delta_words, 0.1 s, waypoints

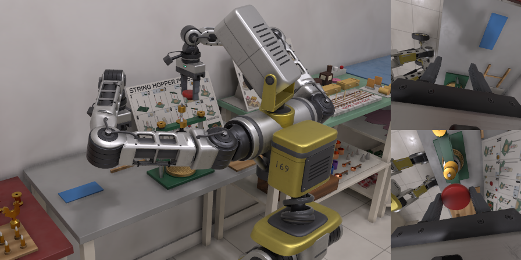R -4 542 1484, 0 100 0, -60 0 80, 56. L -226 623 1237, 0 100 0, -61 0 79, 59. Base. Camera 854, 1 42 91, 100 -3 0

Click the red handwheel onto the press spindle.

R left 13 up 10 near 13 tipaway 0 close 10 L right 0 tipaway 0 B499500500
